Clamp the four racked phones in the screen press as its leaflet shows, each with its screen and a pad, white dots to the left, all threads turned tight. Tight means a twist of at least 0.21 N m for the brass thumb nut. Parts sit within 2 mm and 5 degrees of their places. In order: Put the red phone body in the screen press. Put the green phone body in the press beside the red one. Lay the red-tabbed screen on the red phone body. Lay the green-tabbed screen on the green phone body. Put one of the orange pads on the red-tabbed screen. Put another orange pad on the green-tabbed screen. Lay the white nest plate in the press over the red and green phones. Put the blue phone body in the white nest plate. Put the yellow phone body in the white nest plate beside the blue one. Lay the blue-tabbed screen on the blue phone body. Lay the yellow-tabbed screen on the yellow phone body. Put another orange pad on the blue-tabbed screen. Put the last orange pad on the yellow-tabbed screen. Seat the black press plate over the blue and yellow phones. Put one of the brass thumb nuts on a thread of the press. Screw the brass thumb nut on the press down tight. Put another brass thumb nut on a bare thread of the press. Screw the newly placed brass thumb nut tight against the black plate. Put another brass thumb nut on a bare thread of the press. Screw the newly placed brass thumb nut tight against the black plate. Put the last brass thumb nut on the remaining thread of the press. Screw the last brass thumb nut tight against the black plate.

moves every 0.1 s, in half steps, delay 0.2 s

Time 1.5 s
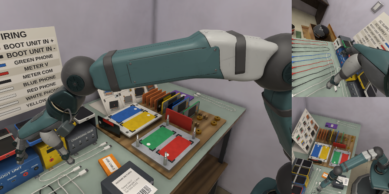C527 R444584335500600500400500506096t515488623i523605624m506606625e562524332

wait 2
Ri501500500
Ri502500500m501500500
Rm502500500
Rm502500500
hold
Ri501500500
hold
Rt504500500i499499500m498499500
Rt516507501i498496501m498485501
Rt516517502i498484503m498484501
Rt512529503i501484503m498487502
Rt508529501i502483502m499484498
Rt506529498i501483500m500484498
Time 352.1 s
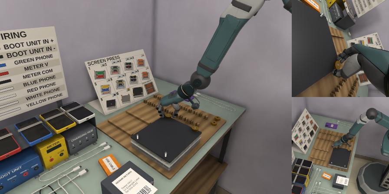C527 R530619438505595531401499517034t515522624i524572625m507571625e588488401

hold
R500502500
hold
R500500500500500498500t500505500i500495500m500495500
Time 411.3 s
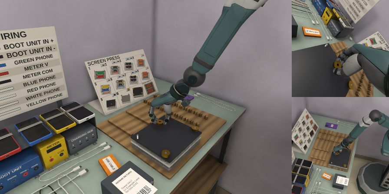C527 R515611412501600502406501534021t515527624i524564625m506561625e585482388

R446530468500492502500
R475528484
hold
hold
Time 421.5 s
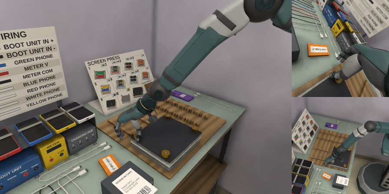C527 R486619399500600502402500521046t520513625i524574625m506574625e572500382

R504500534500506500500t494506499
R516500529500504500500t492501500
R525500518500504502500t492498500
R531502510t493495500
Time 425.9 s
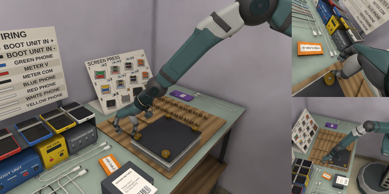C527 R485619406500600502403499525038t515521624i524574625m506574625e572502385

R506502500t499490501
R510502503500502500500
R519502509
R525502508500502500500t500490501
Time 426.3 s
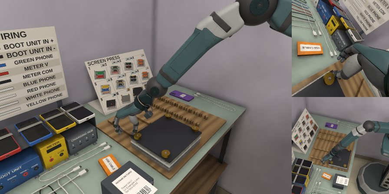C527 R485619406500600502403499525039t514520624i524574625m506574625e572502385

R526502504
R520504499
R508500499t503495500
Rt504498500
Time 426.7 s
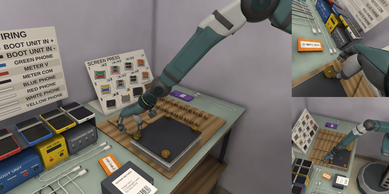C527 R489619408500600502404499526045t512514625i524574625m506574625e573501386

Rt504500500
Rt504502500
R508500495t505504500
R514500493t505505500
R517498487t506504500
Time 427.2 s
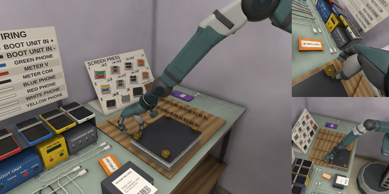C527 R489619408500600502404499526047t512512625i524574625m506574625e574500386

R515498483t506502500
R509498487t507501500
R502500494500500500500t507502500
R500500498
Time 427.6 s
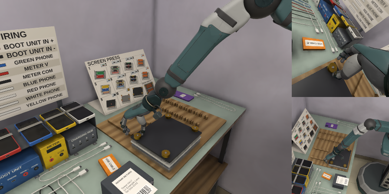C527 R492619405500600502403499526042t513517624i524574625m506574625e574498385

Rt508503500
Rt509503499
R499500492500500500500t509503499
R499500482500498500500
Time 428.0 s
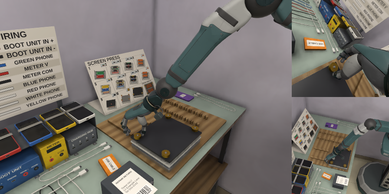C527 R493619405500600502403499525042t513518624i524574625m506574625e574498385

R496498476500496500500t510504500
R492498476t512505500
R491498487t509507500
R494500496500500500500t504507500
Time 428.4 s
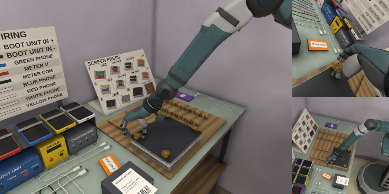C527 R493619401500600502403499523044t517515624i524574625m506574625e574497383

Rt500504500
R500498500500500500500
Rt497502500
R504492496t496502500
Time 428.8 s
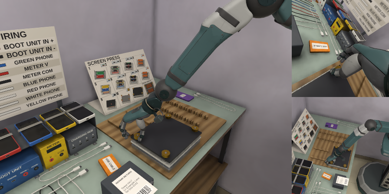C527 R492619400500600502403500523039t524521624i524574625m506574625e574498382

R511484491500498500500t495501500
R513476491508488499500t493501500
R510476495520474501500t495499500
R508484499532460502500t497498500
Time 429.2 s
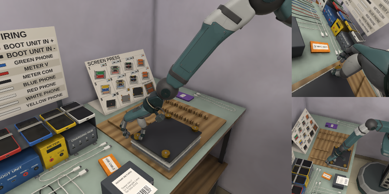C527 R493617399500600502402499522038t519522624i524574625m506574625e575496382

R508494501540452501500
R510502501542452499500
R508502501540456499500t500499500
R506516502528468500500
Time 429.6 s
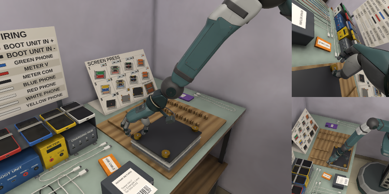C527 R495614400495597525400497492039t515520624i524574625m506574625e576492381

R504532500514484501500
R502530500506494500500
hold
hold
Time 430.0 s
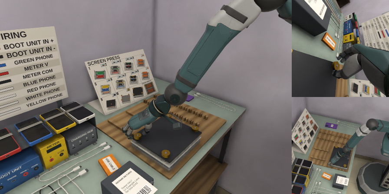C527 R496618400489591540404500473040t515520624i524574625m506574625e575494380

hold
Rt500503500i500496500m500497501
Rt500505500i500495500m500496501
Ri500495500m500496500
Rt500504500i500495500m500494500
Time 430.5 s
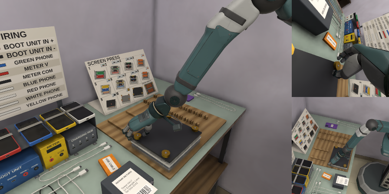C527 R496619401488591540404500472038t515520624i524574625m506574625e575495380

Rt500504500i500495500m500494500
Rt500499500i500495500m500495500
Ri500494500m500494500
Ri500494500m500495500
